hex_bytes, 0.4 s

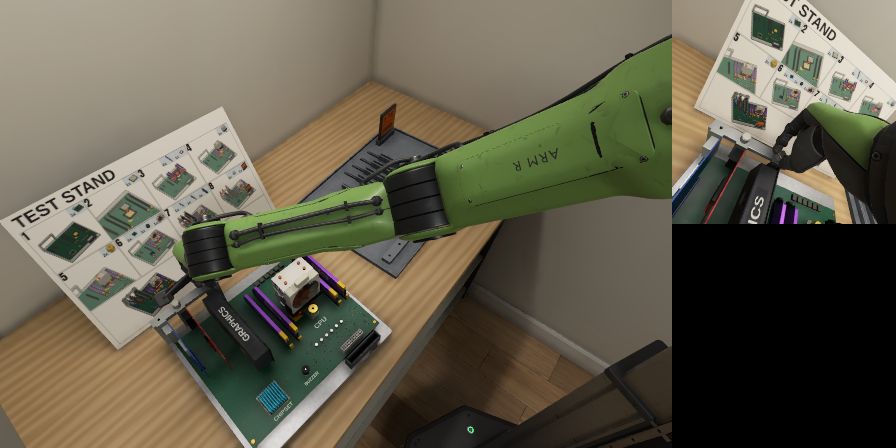R -245 618 366, 0 100 0, -64 0 77, 0, tips 7 37 125, 25 51 125, 7 45 70, -10 41 62. Base. Camera 730, 0 78 63, 100 0 0

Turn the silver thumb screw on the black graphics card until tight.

800800800800800800FFF8198187EA7EC8047EF800800800800800800800800800
